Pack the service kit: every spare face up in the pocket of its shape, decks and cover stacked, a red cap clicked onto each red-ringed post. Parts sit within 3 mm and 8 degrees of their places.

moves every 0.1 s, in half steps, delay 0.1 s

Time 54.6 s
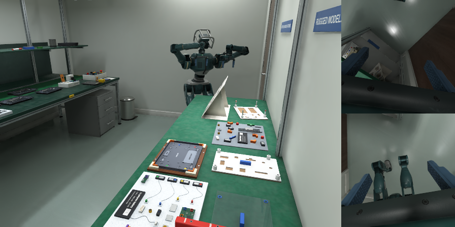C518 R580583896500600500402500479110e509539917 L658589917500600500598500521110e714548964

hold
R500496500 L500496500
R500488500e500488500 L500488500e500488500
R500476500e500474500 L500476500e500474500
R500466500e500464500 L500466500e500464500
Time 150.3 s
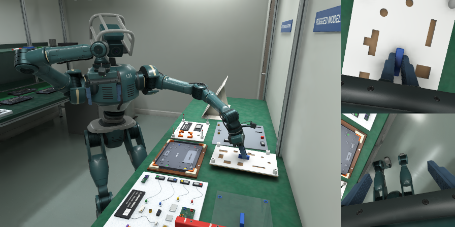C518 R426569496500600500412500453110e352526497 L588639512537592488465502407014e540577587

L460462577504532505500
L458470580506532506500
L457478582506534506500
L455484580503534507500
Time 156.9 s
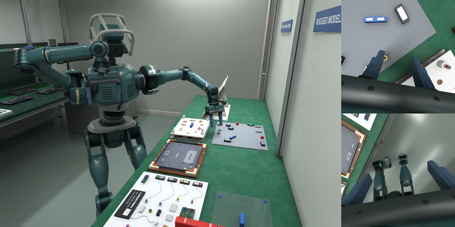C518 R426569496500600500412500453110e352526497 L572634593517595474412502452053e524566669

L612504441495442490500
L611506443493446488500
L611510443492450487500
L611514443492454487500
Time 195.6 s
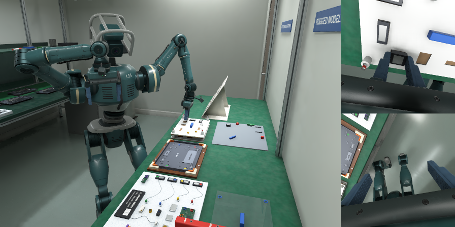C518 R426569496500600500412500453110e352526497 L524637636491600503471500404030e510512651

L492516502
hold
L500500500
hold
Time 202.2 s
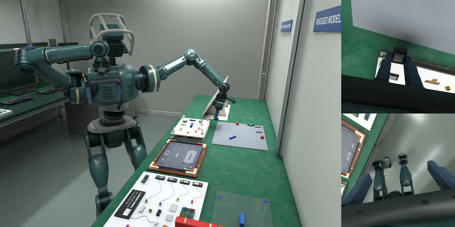C518 R426569496500600500412500453110e352526497 L570634631481598505477501403024e527534653

L378492478
L382498480499504502500
L382500480499504502500
L385500483501504503500e470464490
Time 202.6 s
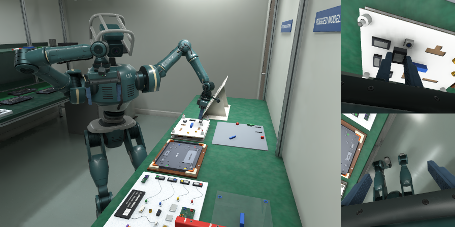C518 R426569496500600500412500453110e352526497 L544632626481598505474500404024e518520653

L396502485501504503500
L420514487
L449528491
L473532494
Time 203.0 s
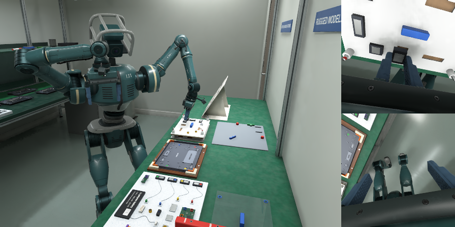C518 R426569496500600500412500453110e352526497 L522633623481598507471501404024e514514649

L491528499
L500516500498502499500
hold
L500500500500500500500
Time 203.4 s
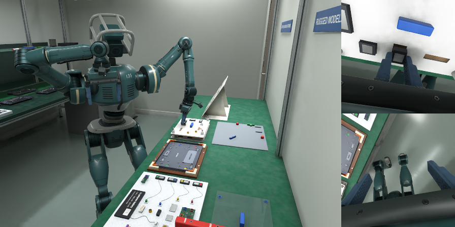C518 R426569496500600500412500453110e352526497 L519639622481598506470500404024e519516645

L500500500
hold
L500504500
L499506502
L499508502
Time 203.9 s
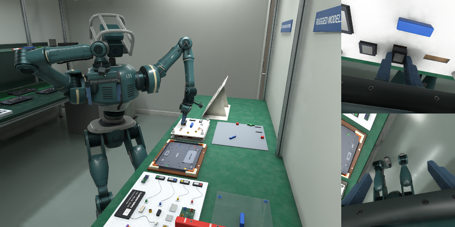C518 R426569496500600500412500453110e352526497 L519639622481598506470500404024e519517645

L500508500
L500508500
L500508500
L500506500
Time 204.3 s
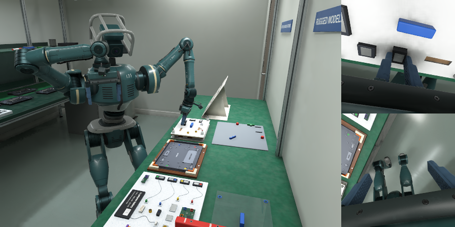C518 R426569496500600500412500453110e352526497 L518641622481598506470500404024e521518645

hold
hold
L500500500500500500510
L500500500500500500509
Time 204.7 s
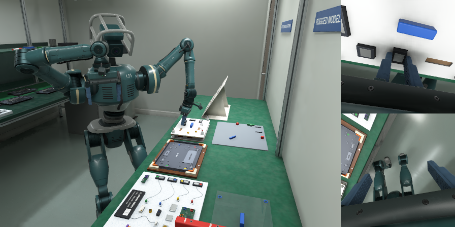C518 R426569496500600500412500453110e352526497 L518642622481598506470500404024e521518644

hold
hold
L500498500
L500482500
L505466496
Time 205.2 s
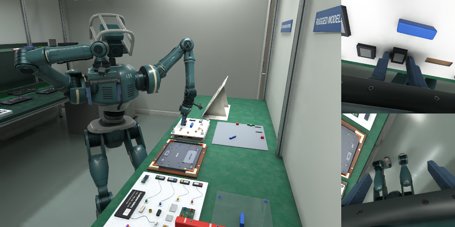C518 R426569496500600500412500453110e352526497 L518641622480598506470500404033e521518644

L533466483494508494500
L564476468488516490533
L591490454485522486500
L607500445483526482500
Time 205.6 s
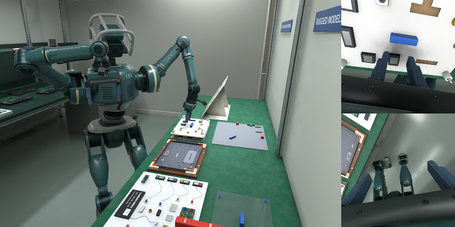C518 R426569496500600500412500453110e352526497 L528635617486599502463496407040e516516649

L613502440481528478500
L612502441484528477500
L612502441486526477500
L614506442486526477500
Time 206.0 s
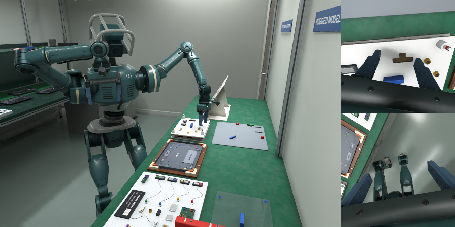C518 R426569496500600500412500453110e352526497 L553635605501600491443493418066e522524651

L611512443487522480500
L608516444489520481500
L599520450490518482500
L590522456494514484500
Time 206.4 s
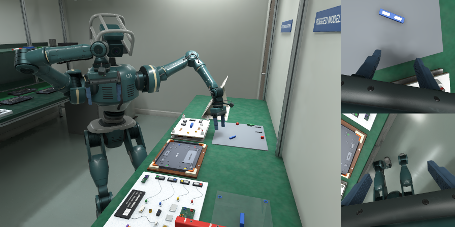C518 R426569496500600500412500453110e352526497 L577637592513597481429496429066e531538651

L576522463494510487500
L559520471497508491500
L535520482
L516522494500500496500
